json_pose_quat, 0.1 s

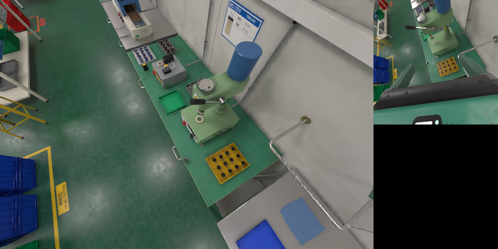R 59 -377 738, 75 -1 -66, -14 -98 -14, 110. Base. Camera 253 -29 998, 37 -20 -91, -48 -88 0
{"arm": {"position": [0.059, -0.377, 0.738], "rotation": [0.034, -0.908, 0.091, -0.408], "gripper": 0.110}, "base": [0.000, 0.000, 0.000]}

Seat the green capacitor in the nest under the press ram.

{"base": [0.056, 0.000, 0.000]}
